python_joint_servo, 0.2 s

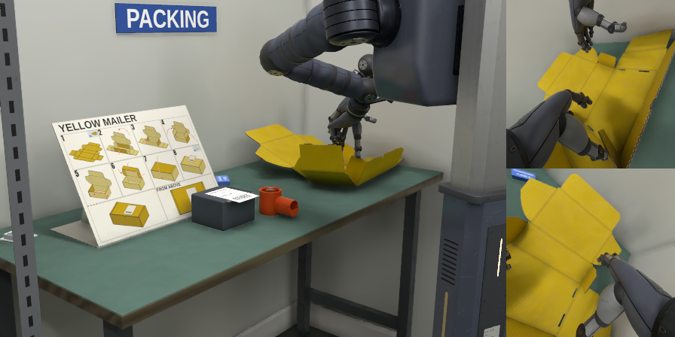R joints 54 21 -39 57 46 -78 -10, 662 -221 140, -27 -14 -95, 85 44 -30, 96, tips 15 -36 106, 21 130 107, 4 130 108, -13 130 104, -30 123 86. L joints 74 3 -107 89 36 -75 101, 502 -91 108, -1 -1 -100, -100 2 1, 90, tips 14 7 124, 24 -99 126, 7 -99 125, -10 -40 67, -22 -39 59. Torso joints 761. Base. Camera -991 974 486, 87 -43 -23, -44 -90 0
right.servo_j([0.948, 0.370, -0.676, 1.000, 0.806, -1.364, -0.182])
right.gripper.move(0.096)
right.move_thumb(0.015, -0.036, 0.106)
right.move_index(0.021, 0.130, 0.107)
right.move_middle(0.004, 0.130, 0.108)
right.move_ring(-0.013, 0.130, 0.104)
right.move_little(-0.030, 0.123, 0.086)
left.servo_j([1.293, 0.045, -1.873, 1.545, 0.631, -1.313, 1.761])
left.gripper.move(0.090)
left.move_thumb(0.014, 0.007, 0.124)
left.move_index(0.024, -0.099, 0.126)
left.move_middle(0.007, -0.099, 0.125)
left.move_ring(-0.010, -0.040, 0.067)
left.move_little(-0.022, -0.039, 0.059)
torso.move(0.761)
base.move(0.000, 0.000, 0.000)

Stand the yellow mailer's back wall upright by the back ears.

right.servo_j([0.949, 0.370, -0.676, 0.999, 0.806, -1.364, -0.182])
right.move_middle(0.004, 0.130, 0.109)
right.move_ring(-0.013, 0.131, 0.104)
right.move_little(-0.031, 0.124, 0.084)
left.servo_j([1.216, -0.003, -1.884, 1.410, 0.604, -1.288, 1.775])
left.move_thumb(0.015, 0.005, 0.124)
left.move_index(0.024, -0.099, 0.125)
left.move_little(-0.022, -0.039, 0.060)
